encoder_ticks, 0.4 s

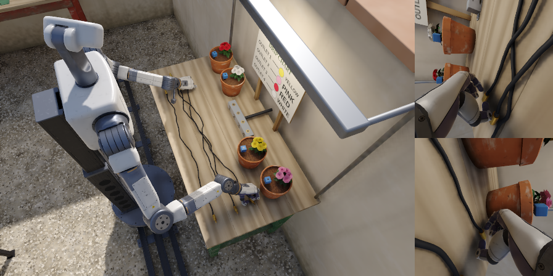R joints 2 42 -17 87 -3 -45 11, 527 -490 7, 10 -59 -80, 99 17 0, 14, tips 17 26 106, 17 68 108, 6 43 74, -10 40 66, -22 39 60. L joints 6 37 -36 100 -14 -59 20, 515 316 8, 19 57 -80, -95 31 0, 15, tips 17 -26 106, 17 -68 108, 6 -44 74, -10 -40 66, -21 -39 60. Torso joints 825. Base. Camera 165 -751 1285, 21 46 -86, 91 -41 0
2069,2523,1860,3040,2018,1537,2168,14,17,26,106,17,68,108,6,43,74,-10,40,66,-22,39,60,2117,2464,1642,3181,1885,1381,2278,15,17,-26,106,17,-68,108,6,-44,74,-10,-40,66,-21,-39,60,825,0,0,2048

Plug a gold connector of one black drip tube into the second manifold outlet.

2076,2512,1856,3017,2006,1554,2169,15,17,26,106,17,68,108,6,43,74,-10,40,66,-21,39,60,2116,2457,1640,3162,1876,1396,2284,15,18,-25,106,17,-68,108,6,-44,74,-10,-40,66,-21,-39,60,825,0,0,2048
